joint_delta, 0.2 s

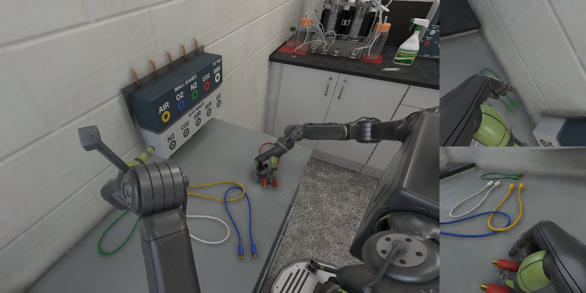R joints 33 42 -49 104 86 -47 16, 417 -41 13, -36 61 -70, 85 53 2, 12, tips 17 28 125, 15 67 126, 6 44 74, -10 40 66, -22 39 60. L joints 59 70 -24 110 -111 82 -49, 533 360 342, 69 -62 -37, -37 -74 56, 96, tips 15 12 123, 21 -106 124, 4 -106 125, -13 -107 122, -28 -104 102. Torso joints 417. Base. Camera 158 482 694, 51 -55 -66, -76 -65 -4

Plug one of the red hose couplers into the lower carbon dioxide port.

R494503498500499500501493t498504500i500493500m500500500l500500500 L501499500499500501500500 B500500500
